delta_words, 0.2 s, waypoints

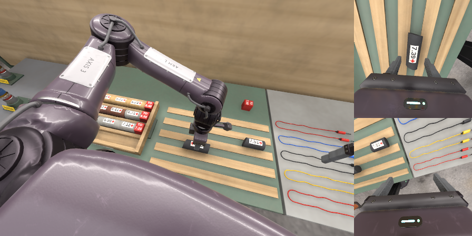R 484 396 88, 0 100 0, 90 0 -44, 110. L 91 566 247, -1 100 0, -21 0 -98, 63. Base. Head 26 57. Camera 652, 0 84 54, 100 0 0

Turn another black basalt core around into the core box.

R left 1 up 1 tipaway 0 L right 4 down 2 near 2 cw 2 B500500500
